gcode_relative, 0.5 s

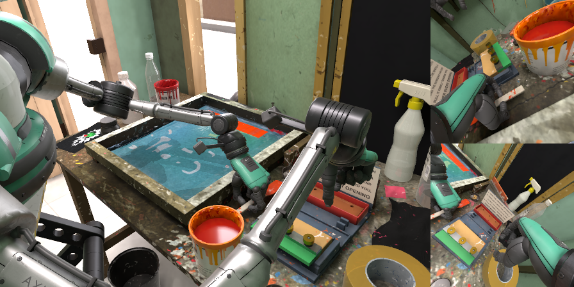R 599 -164 196, -1 1 -100, 78 62 0, 18, tips 15 23 124, 15 70 126, 6 43 74, -10 40 66, -22 39 59. L 510 39 18, -11 -5 -99, -46 89 1, 5, tips 17 -33 107, 18 -59 109, 7 -45 63, -10 -43 56, -22 -41 51. Base. Camera 277 -567 597, 22 83 -51, 95 -30 -7

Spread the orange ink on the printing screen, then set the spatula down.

T2 G91 G1 X0.3 Y-0.3 Z-12.0 A0.0 B0.0 C0.0 S0.0
